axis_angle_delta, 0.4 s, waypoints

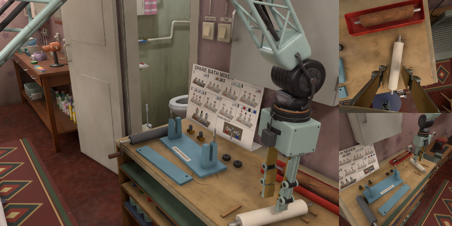R 754 -336 93, 0 0 -100, -37 -93 0, 46. Base. Camera 151 -632 591, 58 72 -38, 78 -62 0

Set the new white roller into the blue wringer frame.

position: 0.1 -0.1 -4.6; gripper: 6.0
base: 0.0 0.0 0.0
